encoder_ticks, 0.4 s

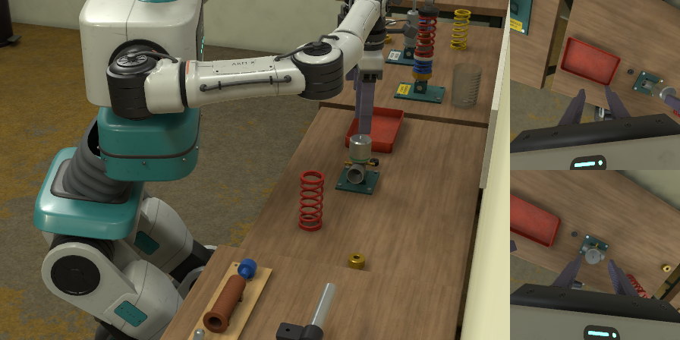R joints 94 1 -84 70 -88 97 -110, 480 45 153, 0 -1 -100, 0 -100 1, 65. L joints 91 49 -80 95 91 -100 58, 487 265 152, 1 0 -100, 21 -98 1, 48. Torso joints 217. Base. Camera 249 -1573 932, 0 87 -49, 100 0 0
3119,2058,1087,2848,1048,3153,793,65,3080,2611,1134,3134,3087,913,2712,48,217,0,0,2048

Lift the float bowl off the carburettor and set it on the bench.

3108,2054,1080,2850,1038,3137,798,65,3090,2649,1147,3140,3096,888,2595,48,217,0,0,2048
